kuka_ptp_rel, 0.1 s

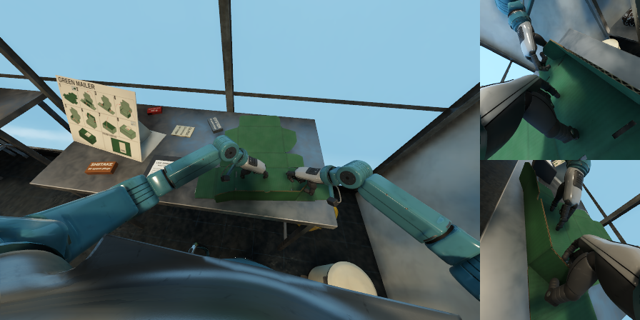R joints 37 42 -56 95 63 -49 -20, 448 -158 19, 1 0 -100, 54 84 1, 29, tips 16 16 107, 16 77 108, 6 44 75. L joints 38 17 -52 83 53 -60 -41, 462 23 17, 14 3 -99, -18 98 0, 52, tips 15 -2 124, 15 -93 125, 6 -44 74. Torso joints 408. Base. Head 11 53. Camera 108 14 596, 59 11 -80, 19 -98 0

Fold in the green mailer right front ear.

R: PTP_REL {A1 2.18, A2 -2.46, A3 -1.09, A4 -3.43, A5 4.51, A6 -2.72, A7 -8.13}
R: GRIP(28.8)
R: SET_thumb({thumb_x -1.2, thumb_y 0.0, thumb_z -1.0})
L: GRIP(36.6)
